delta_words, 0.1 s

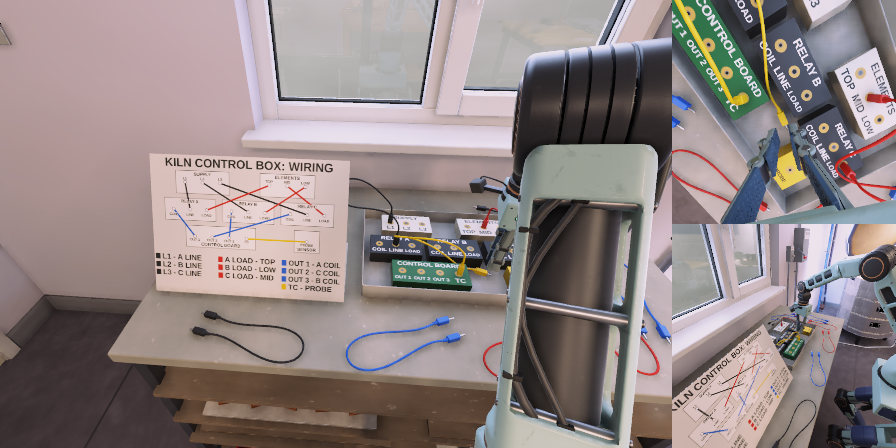R 353 523 517, 2 100 3, 33 -4 94, 18. Base. Camera 588, 0 63 77, 100 0 0

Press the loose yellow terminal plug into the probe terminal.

R down 10 away 1 tipaway 0 B500500500
